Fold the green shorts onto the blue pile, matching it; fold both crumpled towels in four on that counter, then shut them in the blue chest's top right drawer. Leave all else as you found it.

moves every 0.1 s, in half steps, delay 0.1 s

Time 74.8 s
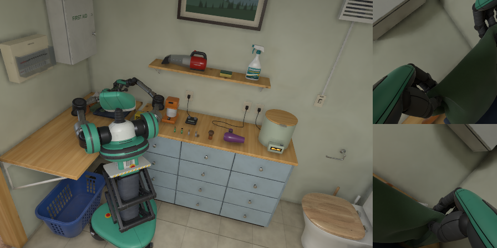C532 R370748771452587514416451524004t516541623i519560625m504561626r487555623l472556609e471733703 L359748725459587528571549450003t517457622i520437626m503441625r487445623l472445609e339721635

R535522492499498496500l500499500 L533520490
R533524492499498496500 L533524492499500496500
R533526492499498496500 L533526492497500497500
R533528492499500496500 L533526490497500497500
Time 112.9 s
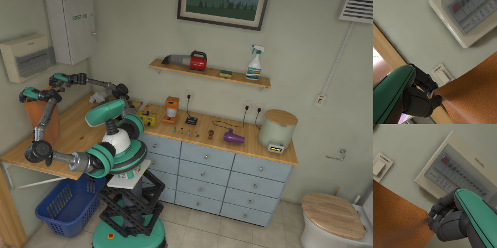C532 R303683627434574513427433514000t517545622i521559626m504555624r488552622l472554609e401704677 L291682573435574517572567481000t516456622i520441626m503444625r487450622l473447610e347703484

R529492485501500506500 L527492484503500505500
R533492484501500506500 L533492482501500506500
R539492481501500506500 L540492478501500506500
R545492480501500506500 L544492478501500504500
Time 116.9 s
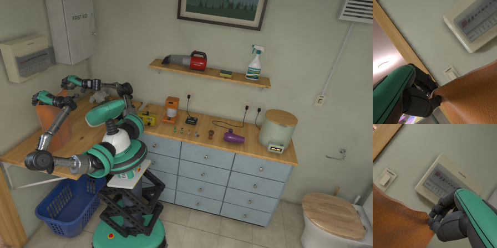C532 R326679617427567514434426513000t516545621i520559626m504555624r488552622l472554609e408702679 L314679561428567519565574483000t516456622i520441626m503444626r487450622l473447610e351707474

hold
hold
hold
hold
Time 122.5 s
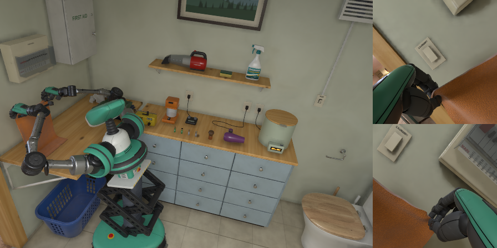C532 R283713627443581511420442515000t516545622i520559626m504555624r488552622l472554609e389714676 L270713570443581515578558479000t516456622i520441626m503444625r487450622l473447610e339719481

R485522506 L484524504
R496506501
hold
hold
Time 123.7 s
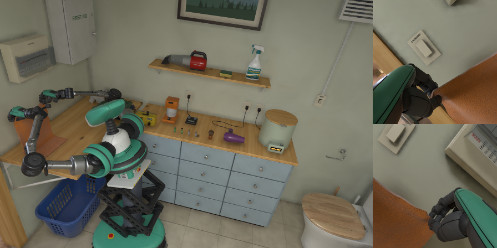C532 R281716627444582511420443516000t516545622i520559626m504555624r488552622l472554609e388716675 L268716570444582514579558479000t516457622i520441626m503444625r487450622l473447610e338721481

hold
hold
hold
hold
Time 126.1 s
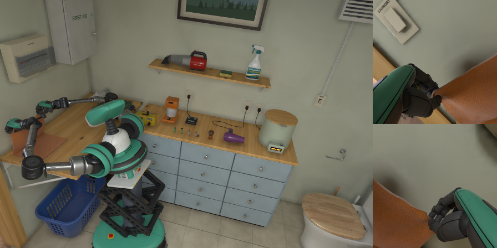C532 R272744629451587509415450516000t516544622i520559626m504555624r488552622l472554609e383725676 L259744572452587513584550478000t516457622i520442626m503444625r487450622l473447610e335729482

R537526492499500496500 L537526492499500496500
R545528490499500496500 L543530490
R545528490499500496500 L544528488499500496500
R545530490499500496500 L547528489
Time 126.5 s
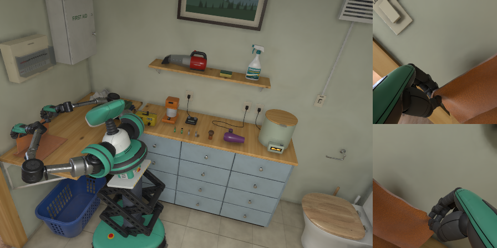C532 R281750627453588509414452516000t516544622i520559626m504555624r488552622l472554609e387727679 L268750570453588512585548478000t516457622i520442626m503444625r487450622l473447610e337731477

R545530490499500496500 L545530490499500496500
R543532490 L543534490499500494500
R543536490501500496500e515504511 L543536490
R543538490e515504511 L543536490499500496500
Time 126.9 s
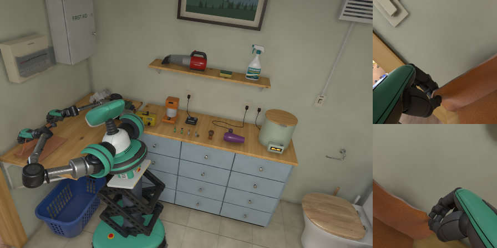C532 R291758625455589509413454517000t516544622i520559626m504555624r488552622l472554609e391729683 L278758568456589512586546478000t516457622i520442626m503444625r487450622l473447610e340733473

R545538490499500496500e515508511 L545538490e512506483
R543538490 L543538490497500497500
R525520494499500496500 L527520494
R508508498 L510508498500500498500
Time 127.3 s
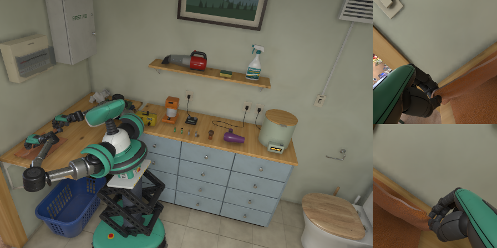C532 R299765623456590508412456517000t516544622i520559626m504555624r488552622l472554609e393731685 L286765566457590511587544477000t516457622i520442626m503444625r487450622l473447610e342735470

L500500500
hold
hold
hold
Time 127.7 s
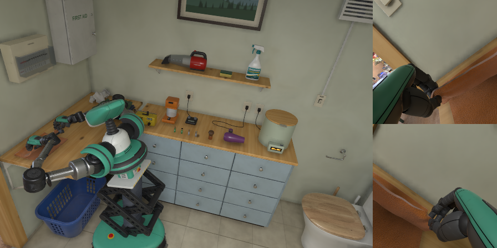C532 R299765623457590508412456517000t516544622i520559626m504555624r488552622l472554609e393731685 L286765566458590511587544477000t516457622i520442626m503444625r487450622l473447610e342735470

hold
hold
R510516500500500502500 L506516499
R520532497501500504500 L514532497500500502500
R522538497 L513538495501500504500
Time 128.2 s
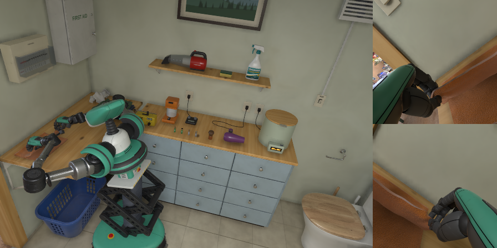C532 R301769623456589508412455517000t516544622i520559626m504555624r488552622l472554609e394733686 L288768566457590511587544477000t516457622i520442626m503444625r487450622l473447610e342736470

R518534498501500504500 L511536495501500504500
R515532501 L509532496
R510530500500500502500 L508528498500500502500
R508526498500500502500e500508502 L506526499501500504500
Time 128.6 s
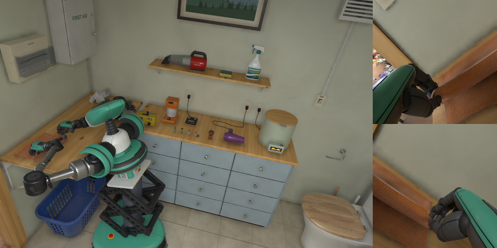C532 R304776623454588509413453517000t516544622i520559626m504555624r488552622l472554609e395737687 L290776565455588512585547477000t516457622i520442626m503444625r487450622l473447610e343740469

R506524501501500504500e500506500 L504524499501500504500
R504522501 L502522500
R502520502500500502500 L502518500500500502500
R502518500500500502500 L502516500501500504500
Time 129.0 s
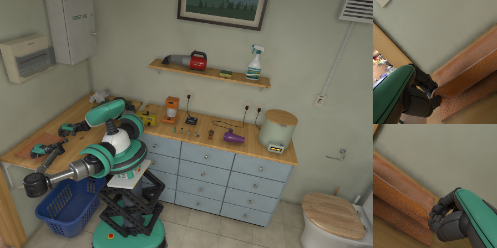C532 R305781623452587509414451516000t516544622i520559626m504555624r488552622l472554609e395739687 L290781565453587512584549478000t516457622i520442626m503444625r487450622l473447610e343742468

R502514500501500504500 L502516500e500500500
R502508500 L502510500500500502500
hold
hold
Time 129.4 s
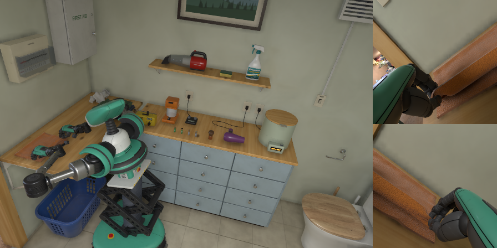C532 R305783623451586509415450516000t516544622i520559626m504555624r488552622l472554609e395740687 L290783565451587513584550478000t516457622i520442626m503444625r487450622l473447610e343742469

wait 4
R498500500 L498500498
hold
hold
hold
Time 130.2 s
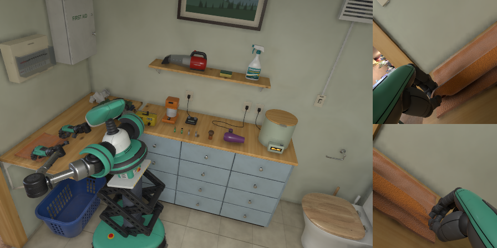C532 R305783623451586509415450516000t516544622i520559626m504555624r488552622l472554609e395740687 L290783565452587512584550478000t516457622i520442626m503444625r487450622l473447610e343742469

hold
Rt500508497i500489497m500499500 L500498500t501488496i500512496m501505498r500499500
R500498502500500498500t500507498i500490497 L500498500500500498500t500496499i500507498m501502499r500496500l500496500
Rt500503499i500492497m500500501r500502500l500502500 Lt499506501i501501499m501498499r500492500l500494500
R502498500500500498500t499496501i500497499m500503501r500505500l500505500 L502498500500500498500t499508501i500500499m500498499r500493500l500492500
R502498500499500496500t498489502i500503499m500506501r500508500l501507500 L502498500t499512501i500496499m500495499r500492500l500495499
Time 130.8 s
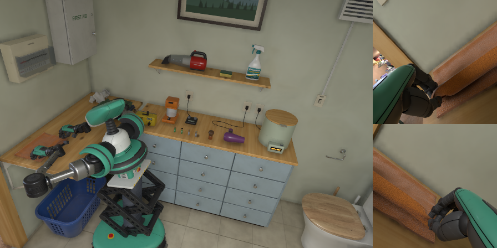C532 R305783623452587509414451516000t516543622i521559626m504556624r488554621l472556609e395740687 L290783565453587512584549477004t516461623i521442625m504442625r487443622l473441610e343742469

R502496500i500501499m500504501l500506500 L502496500500500498500t499507501i500497500m500497500r500496500l500496500
R502496500500500498500t499487502i500507500m500506501r500508500l500508500 L502496500499500496500t500507501i500495501m500495501r500494500l500494500
Rt500494501i500503500m500503500r500504500l500504500 L502496500t500503500i500497500
R504496499500500498500t500494500i500506500m500506500r500506500l500506500 L504496499500500498500t500504500i500495500m500495500r500495500l500494500
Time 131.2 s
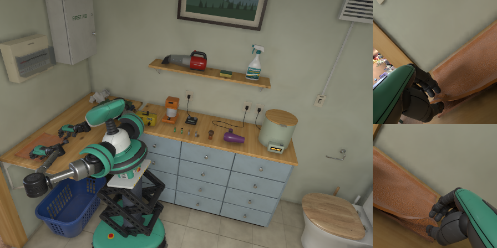C532 R306782623453588509413453516019t515529625i521563625m504563625r488563621l472565609e395739687 L291782565454588512585547477019t515470624i521437626m504437625r487436622l473435609e343742468

R504496499t500499500i500501500m500502500r500502500l500502500 L504496499500500498500t500501500i500498500m500498500r500499500l500498500
R504494499500500498500t500495500i500505500m500506500r500506500l500506500 L504494499500500498500t500505500i500495500m500495500r500496500l500495500
R506494499499500496500t500498500i500502500m500502500r500502500l500503500 L504494499500500498500t500503500i500498500m500498500r500498500l500497500
R510494498499500494500t500496500i500505500m500504500r500504500l500504500 L508494498499500496500t500504500i500496500m500496500r500496500l500496500
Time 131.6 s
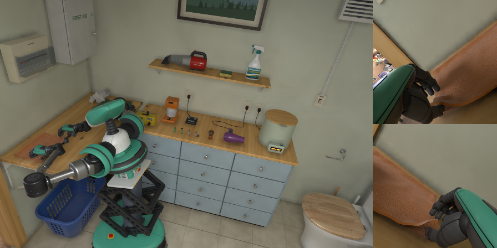C532 R307781623455589508412455517027t515526625i521567625m504568625r488569622l472571609e396738687 L291781565456589512586546477027t515474624i521432625m504432625r487432622l473430609e343741468

R516492496501500494500t500498500i500502500m500502500r500502500 L514494497499500494500i500498500
R521490495501500494500t500497500i500503500m500503500r500503500l500503500 L519490496498500492500t500503500i500497500m500497500r500497500l500497500
R526488496498500492500 L523486493498500492500m500498500r500498500
R524486497498500492500t500498500i500502500m500502500r500502500l500502500 L523484493498500492500t500502500i500498500m500498500r500498500l500498500
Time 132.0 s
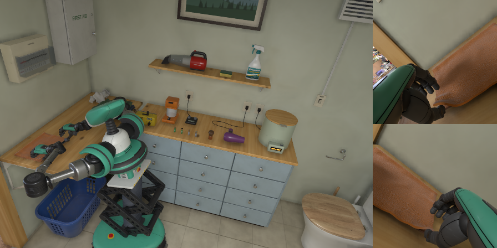C532 R312779622461592507410460517033t515523624i521571625m504571625r488572622l472574609e397737688 L296779563461592510589540477034t515477624i521429625m504429625r487428622l473426609e344740467

R518484498498498492500t500498500i500502500m500502500r500502500l500502500 L521484493496500493500t500503500i500498500m500498500r500498500l500498500
R507480503499490486500t501497500i500502500m500503500r500502500l500502500 L515480493495504487500i500498500m500498500r500498500l500498500
R500476508502480481500i500502500r500502500 L510476491494510483500i500498500m500498500r500498500l500498500
R498470511501476479500t500497500i500503500m500502500r500502500l500502500 L508468490492512481500t500502500i500498500m500498500r500498500l500498500
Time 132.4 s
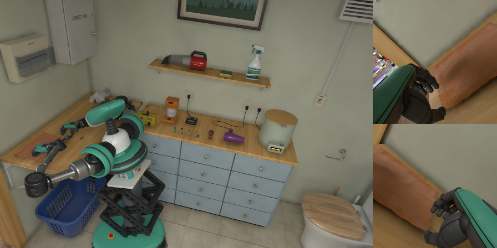C532 R313776622469595505406469510038t515520624i521573625m504574625r488574622l472576609e400734689 L299775562469595509591532472038t515480624i521427625m504427625r487426622l473424609e346738465

R499464513501474479500m500502500r500502500l500503500e524472507 L510462490492512481500t500502500i500498500m500498500r500497500l500498500
R496458519499474480500t500497500i500502500m500502500r500503500 L508454490494512481500t500503500i500497500m500497500l500497500
R493454522499474480500i500502500m500502500l500502500 L505450487494512481500r500498500
R491448525500474482500t500497500i500502500m500502500r500503500l500502500 L505444485492512481500t501503500i500498500m500498500r500498500l500498500e504476499
